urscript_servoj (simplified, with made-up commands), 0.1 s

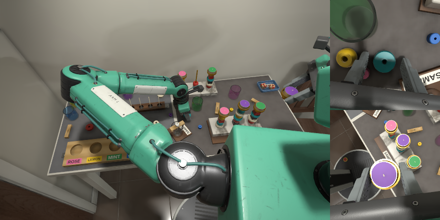R joints 125 46 -98 135 -63 56 5, 369 -54 338, 7 49 -87, 99 -13 0, 46. L joints 96 60 -123 120 84 -51 161, 476 253 23, 5 -25 -97, -98 -22 0, 54. Torso joints 634. Base. Camera -59 250 788, 57 13 -81, 15 -99 -4
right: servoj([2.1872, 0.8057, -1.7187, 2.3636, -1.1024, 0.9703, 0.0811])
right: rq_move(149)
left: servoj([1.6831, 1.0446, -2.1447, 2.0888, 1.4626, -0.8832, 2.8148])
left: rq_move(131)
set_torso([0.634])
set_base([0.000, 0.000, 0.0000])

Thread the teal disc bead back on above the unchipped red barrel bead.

right: rq_move(179)
left: servoj([1.6697, 1.0412, -2.1470, 2.0847, 1.4475, -0.8720, 2.8200])
